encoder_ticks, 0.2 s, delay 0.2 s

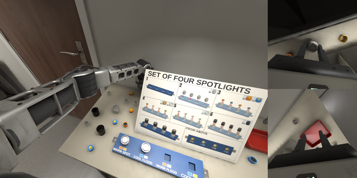R joints 84 60 -96 61 -87 78 -146, 500 -481 93, 1 0 -100, -53 -85 -1, 44. L joints 72 9 -82 45 74 -69 3, 610 81 32, 17 -11 -98, -54 -84 0, 37. Torso joints 426. Base. Camera 120 22 506, 71 20 -67, 27 -96 0
3001,2727,954,2747,1057,2936,386,44,2865,2156,1110,2555,2887,1268,2077,37,426,0,0,2048

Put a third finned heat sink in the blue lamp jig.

3001,2728,954,2749,1057,2936,387,44,2877,2175,1114,2594,2886,1247,2095,27,426,0,0,2048
